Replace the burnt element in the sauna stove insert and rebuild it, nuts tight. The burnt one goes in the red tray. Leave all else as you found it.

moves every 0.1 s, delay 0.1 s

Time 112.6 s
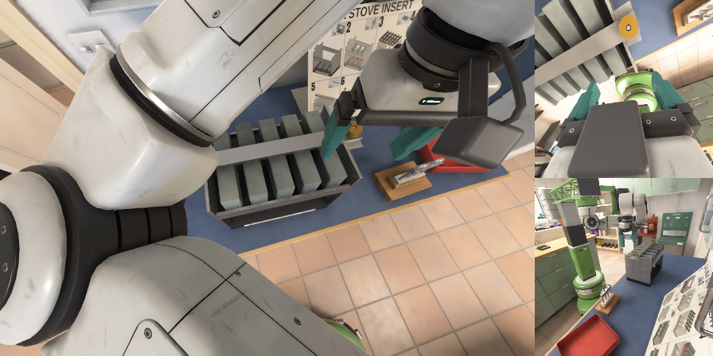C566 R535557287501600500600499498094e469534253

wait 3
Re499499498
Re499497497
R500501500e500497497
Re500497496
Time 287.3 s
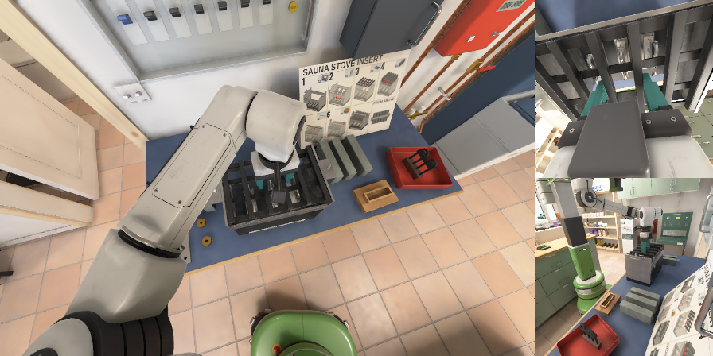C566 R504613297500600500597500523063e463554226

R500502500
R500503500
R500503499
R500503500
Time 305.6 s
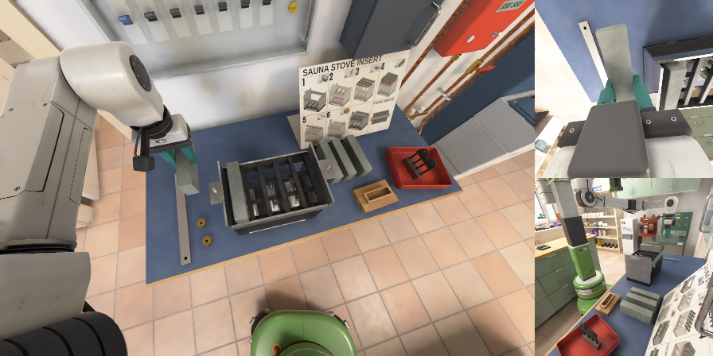C566 R448599306500600500597500526034e460542225

R538472489500501500500e496489489
R546486487e497497488
R550495486e499504491
R551500486e500507493
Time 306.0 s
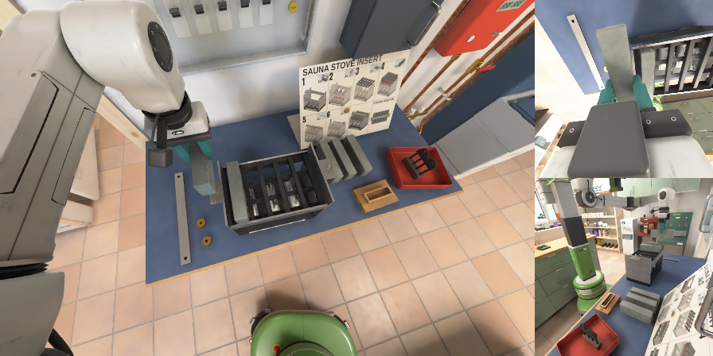C566 R464589302500600500597500525034e458536220

R551503485500501500500e501508497
R550510485e502512499
R546516487500501499500e503514501
R531526492e504518501
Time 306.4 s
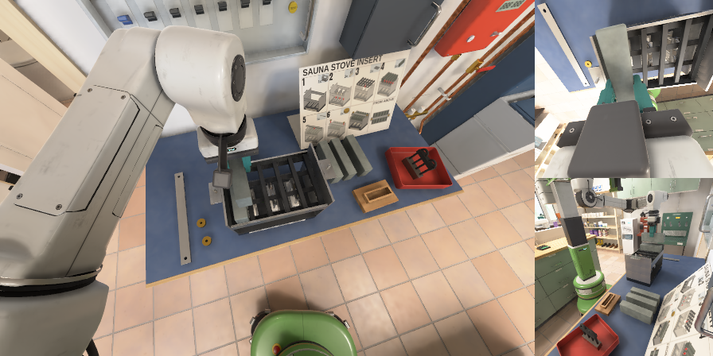C566 R486593296499600500597501524034e458541218

R515532496e505521500
R506529499e504517499
R502519500e503510499
R500507500e502504501
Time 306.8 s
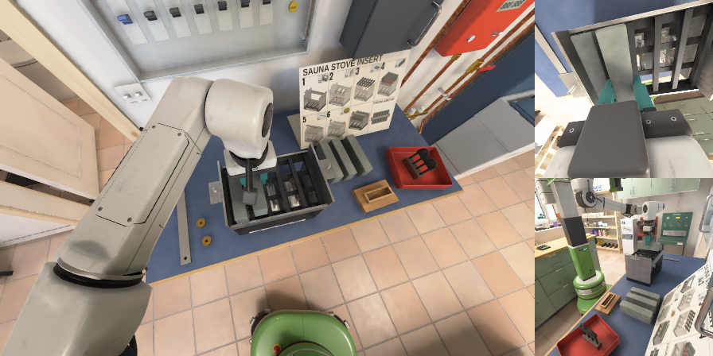C566 R492606294500600500597500523034e460549218

Re500501499
hold
hold
R500497500
R500499500
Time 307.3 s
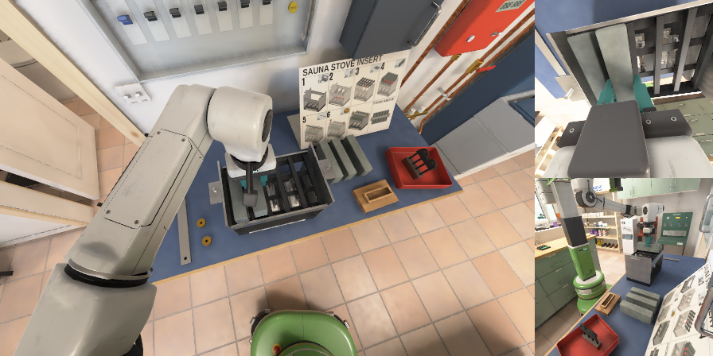C566 R492608294500600500597500523034e460551218

R501502500
R501503499
R500502499
R499502500
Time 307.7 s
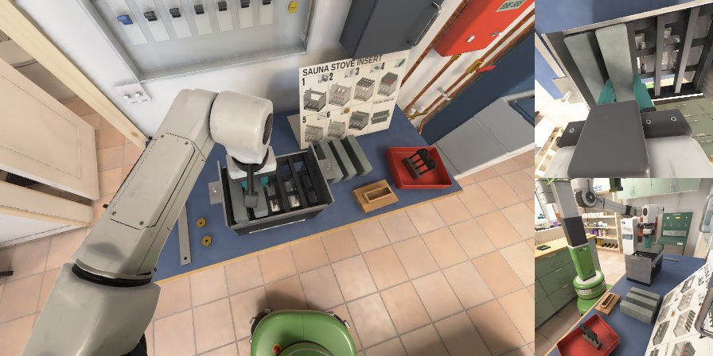C566 R492610294500600500597500523034e461552218

R500503500
R501503500
R500502499
R500502500
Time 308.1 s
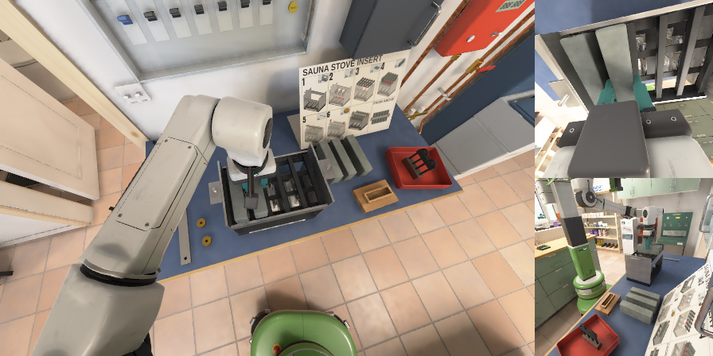C566 R492612294500600500597500523034e461553218

R500502500
R501502500
R500502499
R500502499
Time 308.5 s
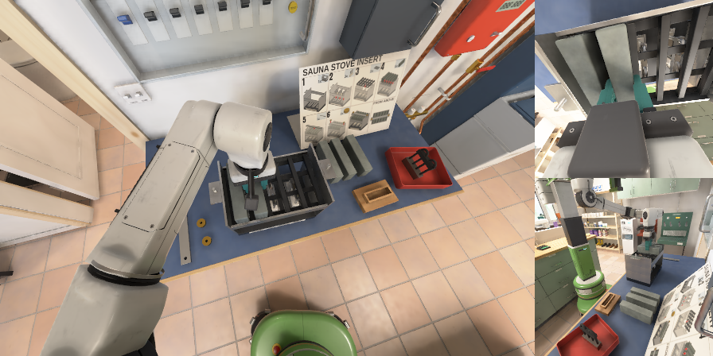C566 R492615294500600500597500523034e462554218

R500500500
R500499500
hold
hold
R500497500
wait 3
R500500500500500500510
R500500500500500500505
hold
hold
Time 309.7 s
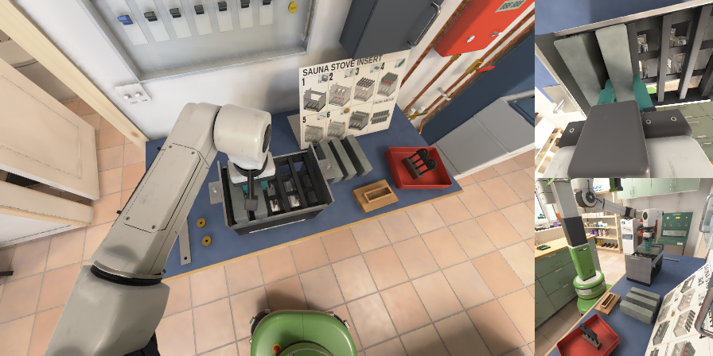C566 R492616294500600500597500523034e462555217

R500498499
R500490499
R502481500
R511478507
